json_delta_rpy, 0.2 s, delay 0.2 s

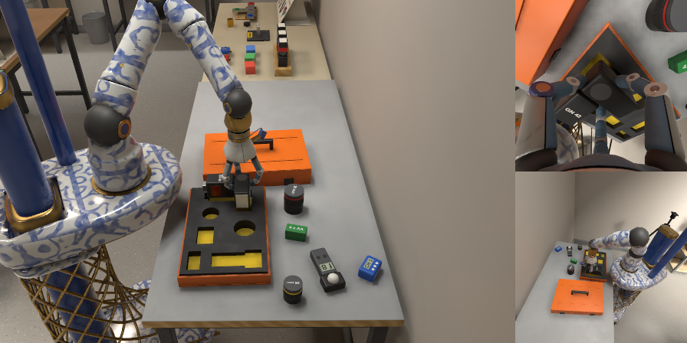R 368 -107 111, 0 0 -100, -19 -98 0, 49, tips 0 -33 145, 27 16 145, -30 17 146. Base. Camera -28 -1009 916, 35 70 -62, 89 -46 -2

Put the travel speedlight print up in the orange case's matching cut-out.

{"arm": {"position": {"x": 1.5, "y": 1.8, "z": -1.5}, "rotation": {"roll": 0.3, "pitch": 0.2, "yaw": 0.5}, "grip": 0.24}}
